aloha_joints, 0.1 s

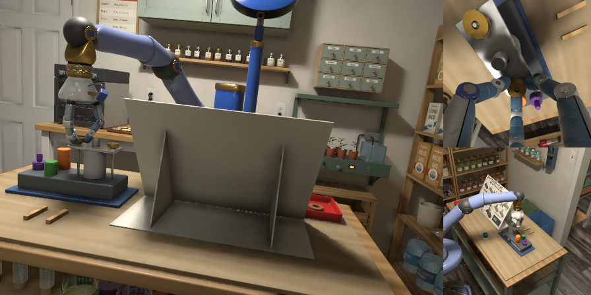R joints 3 41 4 49 -3 90 35, 629 -13 156, -1 0 -100, 82 -57 0, 21, tips 0 -19 147, 16 10 146, -16 8 146. Torso joints 499. Base. Camera 1144 658 313, -87 -45 -18, -47 88 11
[0.051, 0.710, 0.065, 0.861, -0.046, 1.577, 0.610, 0.15, 0.000, -0.019, 0.147, 0.016, 0.010, 0.146, -0.016, 0.008, 0.146, 0.499, 0.000, 0.000, 0.000]

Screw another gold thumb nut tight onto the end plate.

[0.003, 0.706, -0.036, 0.871, 0.013, 1.566, 1.105, 0.04, 0.000, -0.010, 0.142, 0.005, 0.005, 0.142, -0.006, 0.000, 0.141, 0.499, 0.000, 0.000, 0.000]
